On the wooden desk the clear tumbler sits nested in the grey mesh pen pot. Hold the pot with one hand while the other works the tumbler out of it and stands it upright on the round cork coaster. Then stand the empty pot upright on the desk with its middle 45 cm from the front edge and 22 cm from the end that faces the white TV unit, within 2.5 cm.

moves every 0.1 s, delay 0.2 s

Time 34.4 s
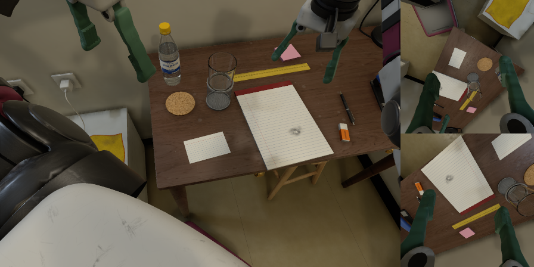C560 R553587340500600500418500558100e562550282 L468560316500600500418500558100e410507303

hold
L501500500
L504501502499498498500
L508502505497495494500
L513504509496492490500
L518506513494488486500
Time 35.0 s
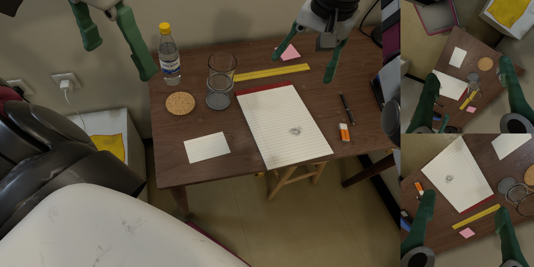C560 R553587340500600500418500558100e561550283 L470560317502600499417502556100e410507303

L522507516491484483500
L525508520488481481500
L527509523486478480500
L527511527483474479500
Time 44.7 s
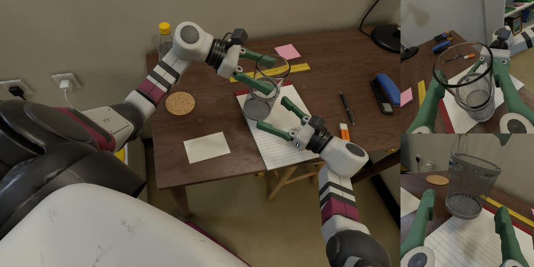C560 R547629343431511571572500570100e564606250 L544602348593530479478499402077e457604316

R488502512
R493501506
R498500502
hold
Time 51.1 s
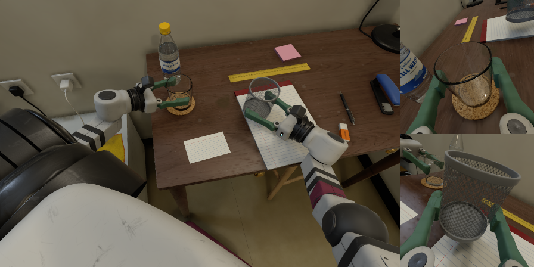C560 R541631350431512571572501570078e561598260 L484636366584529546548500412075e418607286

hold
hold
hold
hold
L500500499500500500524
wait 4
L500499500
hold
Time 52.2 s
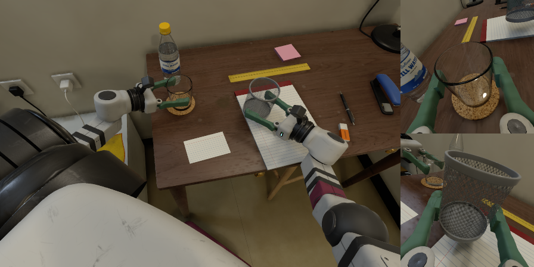C560 R541631350431512571572501570078e561598260 L484636366584529546548500412083e418607286

hold
hold
L497495498
L493488496
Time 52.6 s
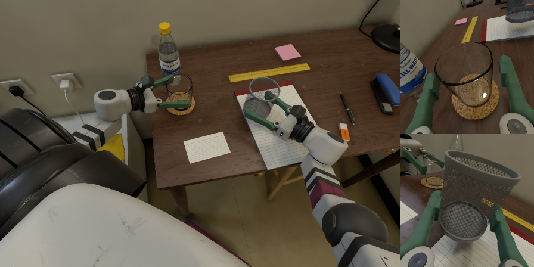C560 R541631350431512571572501570078e561598260 L484636366584529546548500412100e418607286

L488478494
L485468492
L484461490500500498500
L487457487501500496500
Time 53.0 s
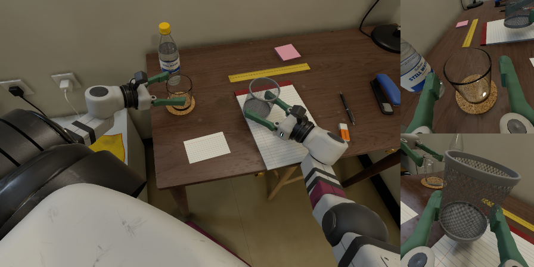C560 R541631350431512571572501570078e561598260 L481629364584530546548500412100e413603285

L499461484500500492500
L511468482499501489500
L514477485500501489500
L512486490500500492500
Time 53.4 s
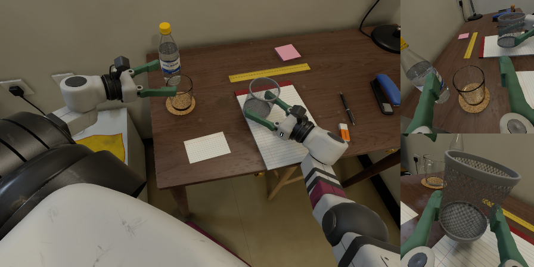C560 R541630350431512571572501570078e561598260 L479610357587522545547495412100e400590282

L507493495500500495500
hold
hold
hold
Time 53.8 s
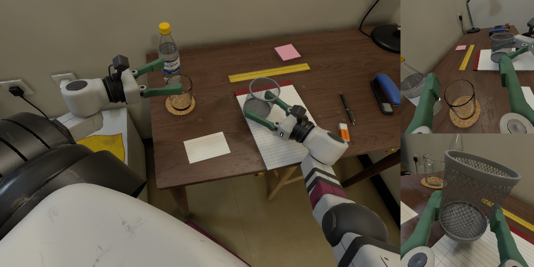C560 R541631350431512571572501569078e561598260 L482606354588515545547491412100e401592279

hold
L501499499
L502499499498500499500
L503499499496501497500
L505498498494501496500
L506497497492501496500
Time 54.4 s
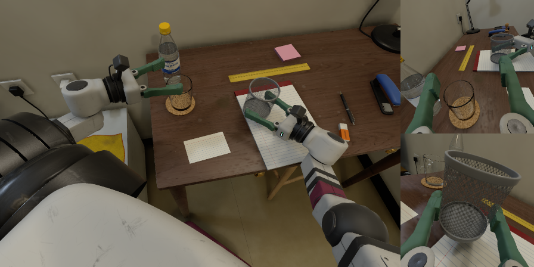C560 R541631350431512571572501570078e561598260 L482606354588515545546489412100e401593280

L507496496491501495500
L509496495489501494500
L510496495487501494500
L511496494486502493500
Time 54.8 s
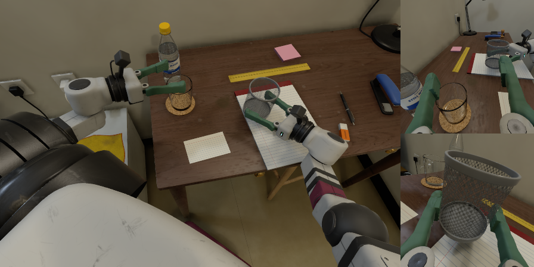C560 R541631350431512571572501570078e561598260 L485605353590514542544477413100e402593280

L512496493484502493500
L512496493482502493500
L513496493481502493500
L513497492480502493500
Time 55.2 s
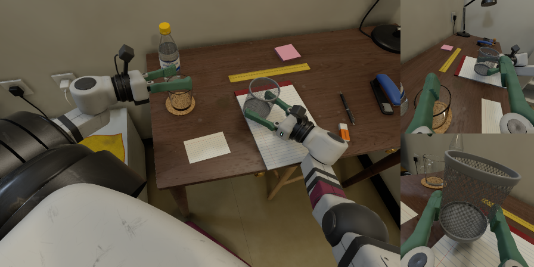C560 R541631350431512571572501570078e561598260 L490603350592513536538451422100e404595282

L514497492478502493500
L514497491476502493500
L514498491475501494500
L514499491474501494500
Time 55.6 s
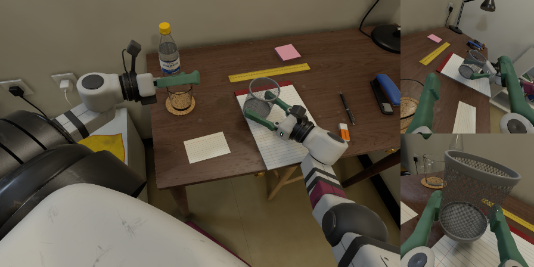C560 R541631350431512571572501569078e561598260 L495602347594514530531428437100e406597284

L514499492473501495500
L514500492473500496500
L514501493472499497500
L513502493471499497500
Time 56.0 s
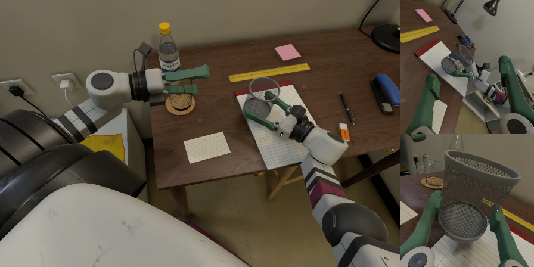C560 R541631350431512571572501569078e561598260 L502602344596516523523407470100e409599287

L513502494471498498500
L512503494471497499500
L511503495472496500500
L511504497472494500500
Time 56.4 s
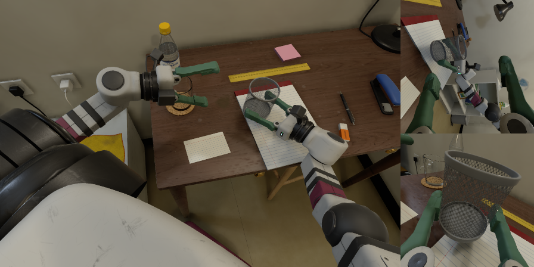C560 R541631350431512571572501569078e561598260 L508603341596522517519403517100e414601291

L511504498472494500500
L510504498473493500500
L508505499474492501500
L508504500475492501500
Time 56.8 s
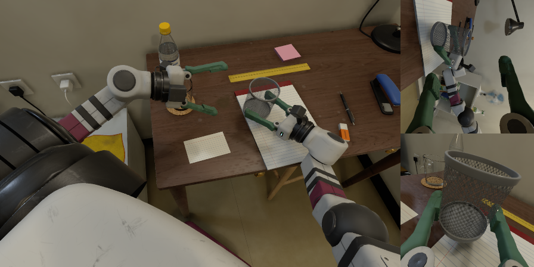C560 R541631350431512571572501569078e561598260 L513605339595528515515419556100e417603294

L507504501476491500500
L507504502477491500500
L506504502478491501500
L506503503480490501500
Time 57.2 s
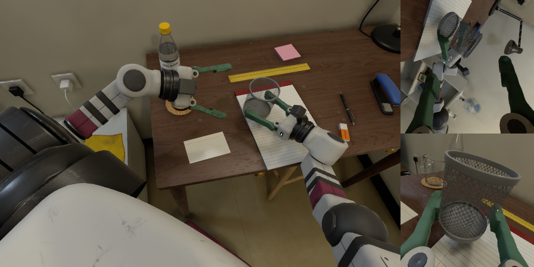C560 R541631350431512571572501569078e561598260 L516606339593534515508442581100e420604296

L505503503482490500500
L504503503483491500500
L504502503485492500500
L503502503487492500500
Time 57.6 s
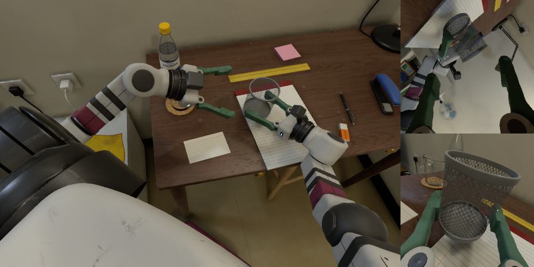C560 R541631350431512571572501569078e561598260 L519608341590539517495469595100e423604299

L503502503488492499500
L502501503490494499500
L502501502492495500500
L501501502494496500500
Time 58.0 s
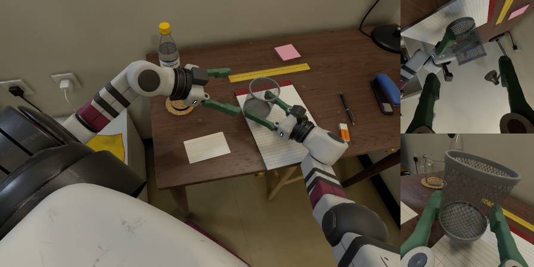C560 R541631350431512571572501570078e561598260 L520609342588543520483489598100e425605300

L501500501496497500500
L500500501498498500500
hold
hold
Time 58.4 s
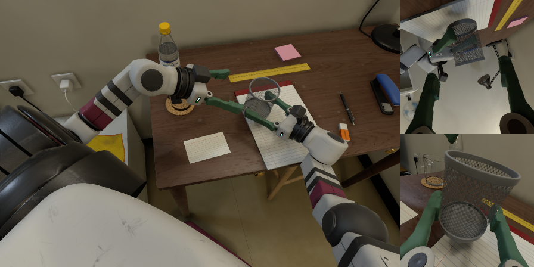C560 R541631350431512571572501570078e561598260 L521610343587545521477499597100e426605301

L510504502
L520510505
L530515507
L535517508
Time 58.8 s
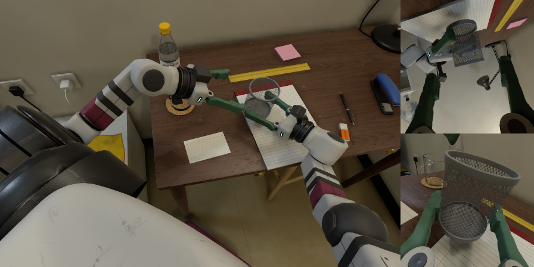C560 R541630350431512571572500569078e561598260 L524611344587544521476500597100e432608301

L534516507499500501500
L528513506
L521510505
R499499500 L515508504
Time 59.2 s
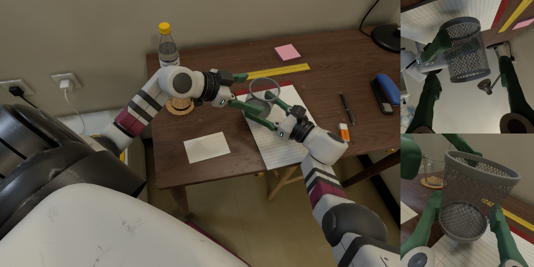C560 R541631350431512571572501569078e561598260 L538618347587545521476501597100e448614300

L507505502
L502501501
L500499500
L500499500500500500469
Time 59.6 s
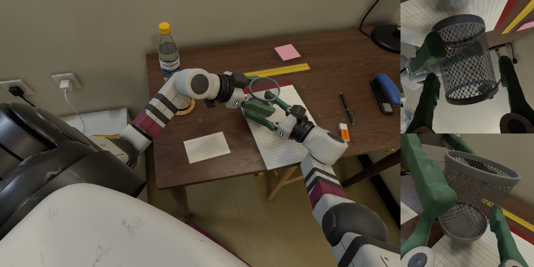C560 R540631350431512571572501570078e561598260 L544621349587545521476500597100e453614300

hold
hold
hold
hold
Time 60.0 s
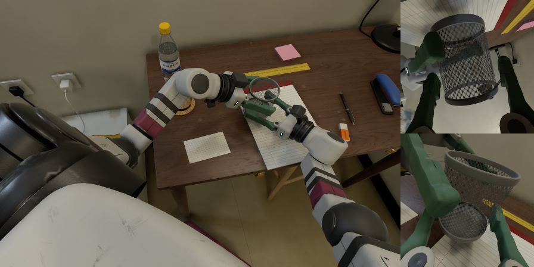C560 R540630350431512571572501570078e561598260 L544621349587545521476500597090e453614300

L499500499
hold
hold
hold
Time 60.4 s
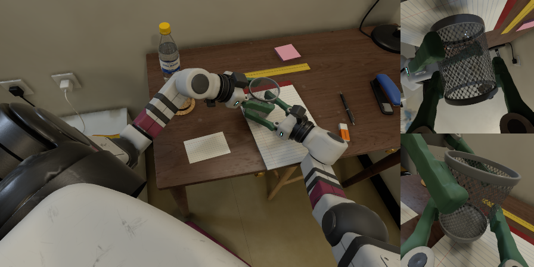C560 R540631350431512571572501570078e561598260 L544621349587545521476500597081e453614300

hold
R501499500500500500521
hold
hold
R500500500
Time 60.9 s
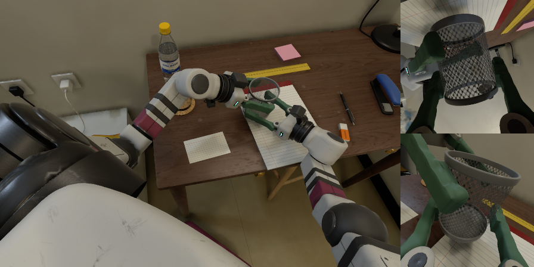C560 R540631350431512571572500570078e561598260 L544621349587545521476500597080e453614300

hold
hold
R504499496
R511498489
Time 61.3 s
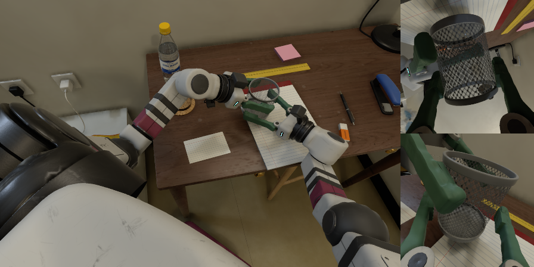C560 R541630350431512571572500570100e561598260 L544621349587545521476501597080e453614300

R518497481
R523495474
R526495472
R524496474
